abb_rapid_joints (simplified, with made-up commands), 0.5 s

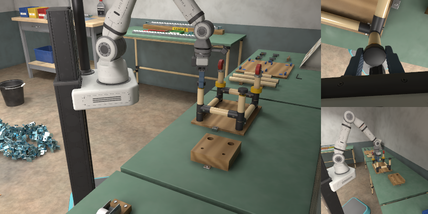R joints 33 20 121 0 39 168, 423 -233 188, -1 0 -100, -35 -94 0, 38. Torso joints 546. Base. Camera 26 -1390 614, 17 90 -40, 98 -19 -2
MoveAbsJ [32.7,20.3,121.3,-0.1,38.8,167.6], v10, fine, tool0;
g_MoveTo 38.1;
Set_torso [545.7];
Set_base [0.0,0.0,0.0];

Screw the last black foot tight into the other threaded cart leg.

MoveAbsJ [32.9,20.3,121.2,0.2,39.2,106.4], v10, fine, tool0;
g_MoveTo 53.1;
Set_base [0.2,0.0,0.0];
